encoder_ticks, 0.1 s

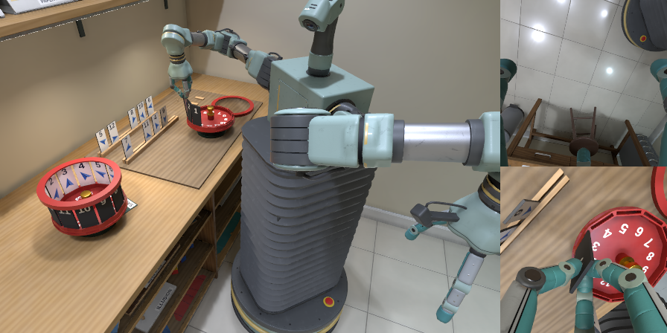R joints 113 92 -97 118 -145 147 -5, 287 -508 185, -11 -10 -99, -88 47 5, 0, tips 0 -10 147, 6 4 146, -4 4 147. L joints 116 22 59 103 -72 -129 2, 164 587 339, 0 0 -100, 0 -100 0, 142, tips 0 82 147, 71 -41 147, -71 -41 147. Torso joints 320. Base. Camera 587 713 759, -36 -71 -61, -90 43 3
3331,3091,945,3395,402,3722,1993,0,0,-10,147,6,4,146,-4,4,147,3363,2300,2723,3215,1233,577,2071,142,0,82,147,71,-41,147,-71,-41,147,320,0,0,2048

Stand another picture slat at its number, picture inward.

3328,3097,942,3406,415,3705,2003,11,0,8,137,-12,-7,131,14,-11,132,3363,2300,2723,3215,1233,577,2071,142,0,82,147,71,-41,147,-71,-41,147,320,0,0,2048
